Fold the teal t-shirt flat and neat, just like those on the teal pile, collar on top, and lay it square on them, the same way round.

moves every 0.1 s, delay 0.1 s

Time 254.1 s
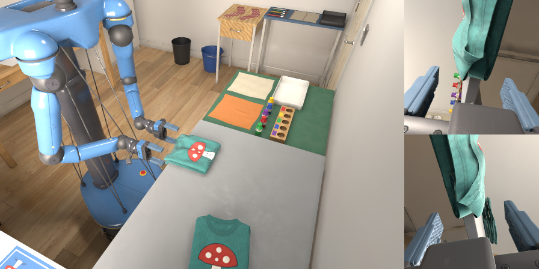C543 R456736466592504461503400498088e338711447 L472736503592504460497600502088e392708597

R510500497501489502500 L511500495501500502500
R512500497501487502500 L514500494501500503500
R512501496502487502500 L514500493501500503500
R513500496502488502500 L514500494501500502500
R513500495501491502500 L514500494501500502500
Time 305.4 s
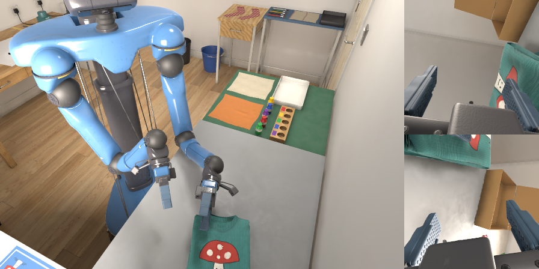C543 R474695372520562424515421440094e412717439 L504694356483505402502600505093e482720481

L501505502506500499500
L502507504509500498500
L502509505511500498500
L502510505512500498500
L502510504512500498500
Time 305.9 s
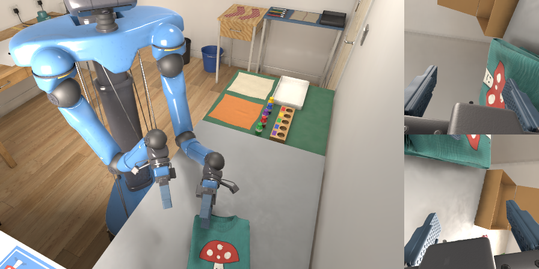C543 R474695372520562424515421440094e412717439 L505697358483521404504598520093e483720480

L502510503513500498500
L501510503512500498500
L500509502509500498500
L500508501507500498500
L500507500505500499500
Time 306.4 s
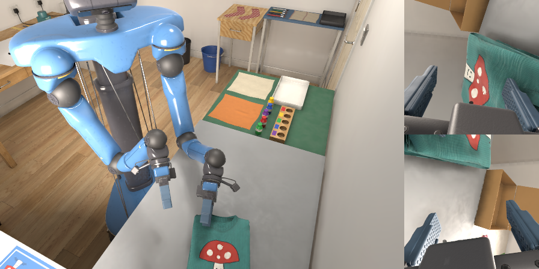C543 R474695372520562424515421440094e412717439 L506703360485541410507591540093e484718476

L499507500503500500500
L500508500502500500500
L500507499502500499500
L500506499502500499500
L499504500502500500500
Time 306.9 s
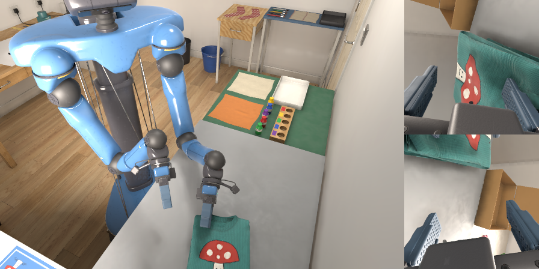C543 R474695372520562424515421440094e412717439 L506707359485546412509589545093e484718475

L500503500
hold
L500503500
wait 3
L500502500
L500501500
L500501500
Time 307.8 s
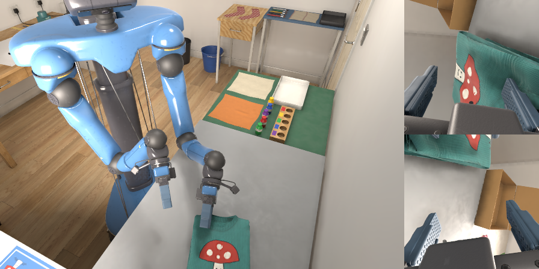C543 R474695372520562424515421440094e412717439 L506707359485547413508588546093e485717474

L500500500
hold
hold
L500500501
L500500502
L501501503
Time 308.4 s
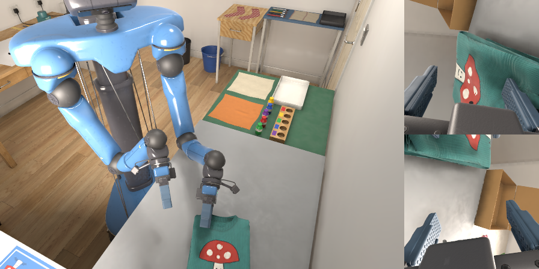C543 R474695372520562424515421440094e412717439 L506707360485547413508588546093e485717474

L501501504
L501500504
L501500504
L501500504
L501500504
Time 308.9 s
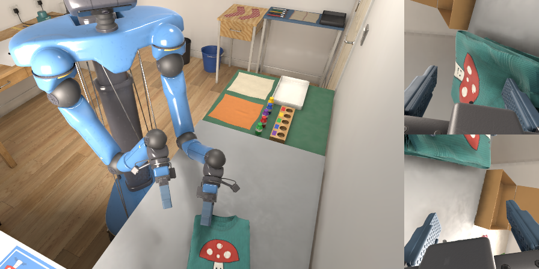C543 R474695372520562424515421440094e412717439 L506707361485547413508588546093e485718476

L500500503
L500500503
hold
hold
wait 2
L500497500
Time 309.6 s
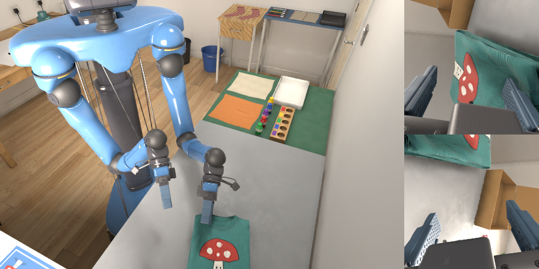C543 R474695372520562424515421440094e412717439 L506707363485547413508588546093e484718477

L500493500
L500489500
L500485500
L500484500501500500500
L501485501502500499500
